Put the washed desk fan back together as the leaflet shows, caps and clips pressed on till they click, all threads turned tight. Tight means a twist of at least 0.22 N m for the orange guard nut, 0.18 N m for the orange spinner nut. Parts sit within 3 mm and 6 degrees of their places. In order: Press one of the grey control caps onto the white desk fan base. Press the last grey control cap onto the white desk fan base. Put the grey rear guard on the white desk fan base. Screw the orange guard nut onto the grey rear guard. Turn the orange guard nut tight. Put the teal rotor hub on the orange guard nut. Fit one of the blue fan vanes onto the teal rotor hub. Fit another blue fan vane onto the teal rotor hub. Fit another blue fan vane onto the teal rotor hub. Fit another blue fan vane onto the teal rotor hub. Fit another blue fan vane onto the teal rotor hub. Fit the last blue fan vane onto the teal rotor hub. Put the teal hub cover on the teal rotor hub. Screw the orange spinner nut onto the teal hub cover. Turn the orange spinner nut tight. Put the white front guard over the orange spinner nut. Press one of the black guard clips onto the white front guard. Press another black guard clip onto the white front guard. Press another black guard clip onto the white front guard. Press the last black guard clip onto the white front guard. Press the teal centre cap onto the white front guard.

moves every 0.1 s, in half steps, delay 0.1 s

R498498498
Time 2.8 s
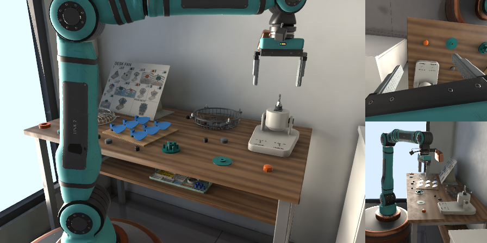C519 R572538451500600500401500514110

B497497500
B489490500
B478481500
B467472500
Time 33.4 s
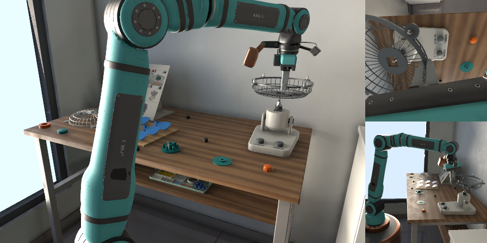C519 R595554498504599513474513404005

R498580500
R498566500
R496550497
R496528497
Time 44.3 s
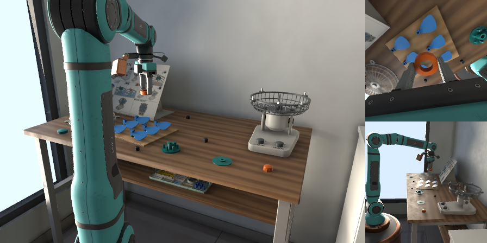C519 R471563542499600500555501417049

R679478475498514498500
R679478475498514498500
R679478475500514498500
R679480475500514498500
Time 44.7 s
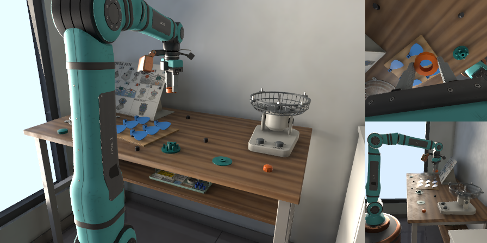C519 R499560538499600500549500413049

R679480475501514496500
R679480475501512496500
R679478475500512498500
R679478475498514498500
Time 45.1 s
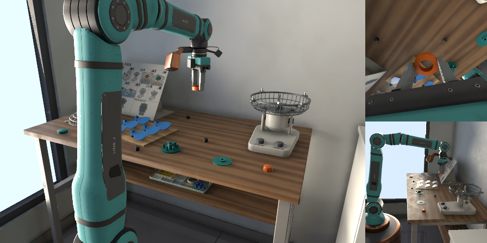C519 R527557535499600500543500410049

R679480475498514498500
R679480475498514498500
R677478475500514498500
R677478475500514498500
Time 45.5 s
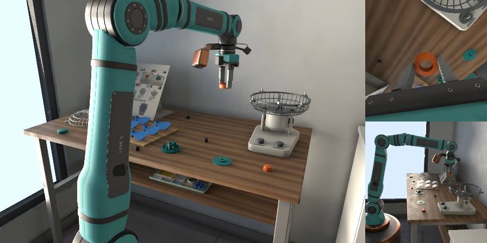C519 R554554531499600500536500407049

R679480475500514498500
R679480475500514498500
R677484477500514498500
R675490476500514498500
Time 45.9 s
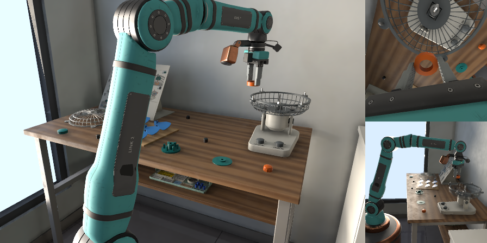C519 R582551527499600500528500404049

R648506479498512498500
R605530483498510498500
R556536491
R523528495500504498500
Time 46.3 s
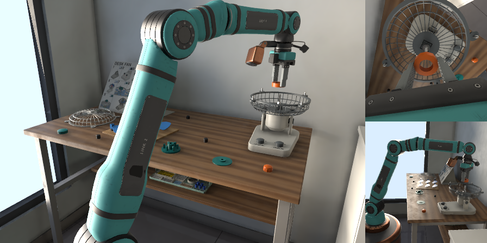C519 R602554524499600499523499403049

hold
hold
hold
R498498500
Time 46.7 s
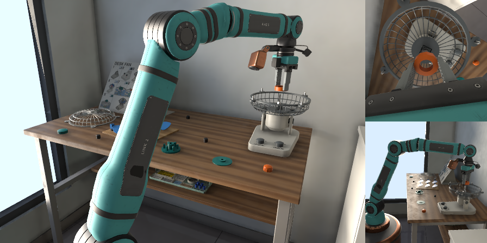C519 R603556524500600500522500402049

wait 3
R494498499
hold
hold
R496496497
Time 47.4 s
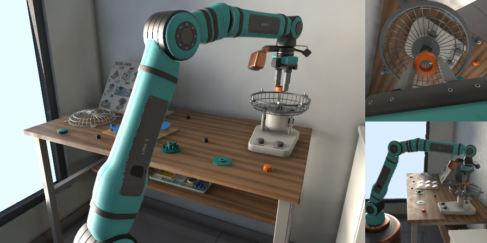C519 R603556525500600500522500402049

R496496497
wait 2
R498516500
R498538500
R498562500
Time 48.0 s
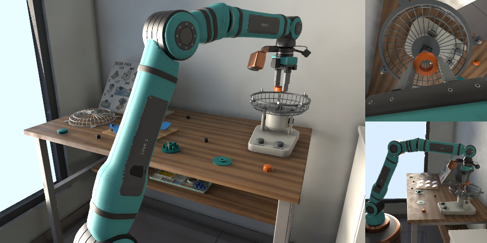C519 R602558525500600500522500402049

R498570500
R498568498
R498560498
R498548498
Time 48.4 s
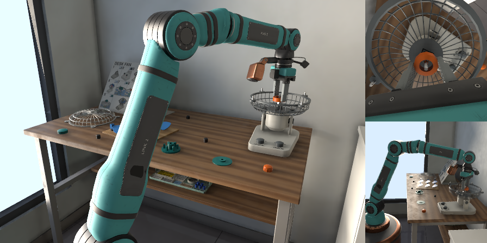C519 R602569525500600500522500402049

R496536497500508500500
R498520498500546500500
R498508498500590500500
R498502500500626500490
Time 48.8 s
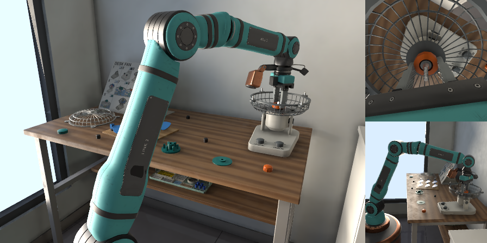C519 R602574525500600500503500400047

R498500498500642500490
R498500498500648500490
R498500498500650500500
R498500498500650500500
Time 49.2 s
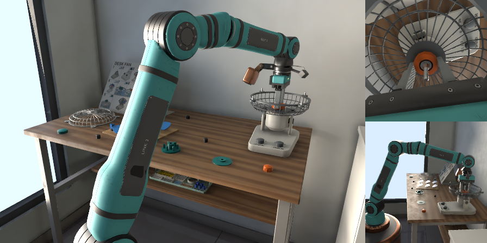C519 R602574525500600500432500427047

R498500498500652500500
R498500498500652500500
R498500498500652500500
R499498496500650500500
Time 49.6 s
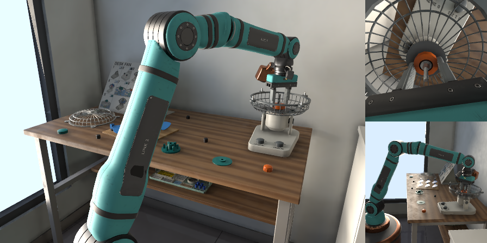C519 R602574525500600500400500501047

R499498496498650500500
R499498496498650500500
R499498496498652500500
R497498496498652500500
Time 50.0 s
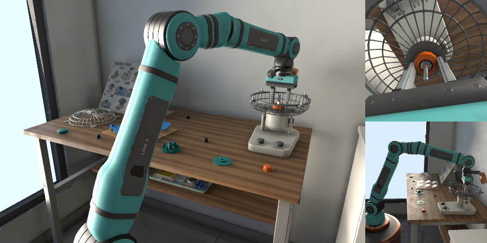C519 R603574525500600500433500574047

R497498496498652500500
R497498496498650500500
R496498497498650500500
R496498497498650500500
